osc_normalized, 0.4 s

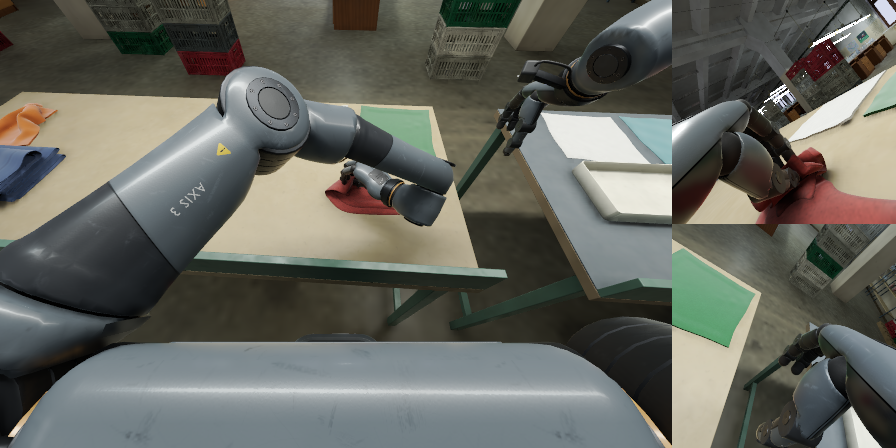R 529 -365 999, -1 0 -100, 94 -33 0, 70, tips 17 4 123, 27 90 125, 6 90 124, -16 90 121. L 555 -50 844, 46 44 -77, -56 -53 -64, 7, tips 17 -34 124, 25 -59 124, 6 -57 125, -13 -52 121. Base. Head 0 58. Camera 119 -1 1302, 53 0 -85, 0 -100 0

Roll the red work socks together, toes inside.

[0.000, 0.000, 0.000, 0.000, 0.000, 0.000, -0.46, 0.000, 0.000, 0.000, 0.000, 0.000, 0.000, 0.000, 0.000, 0.000, 0.000, 0.000, 0.000, -0.052, -0.037, -0.005, -0.205, 0.208, 0.002, 0.02, 0.000, 0.104, -0.002, 0.013, -0.099, 0.000, 0.000, -0.114, -0.003, -0.010, -0.132, -0.007, 0.000, 0.000, 0.000, 0.000, 0.000]
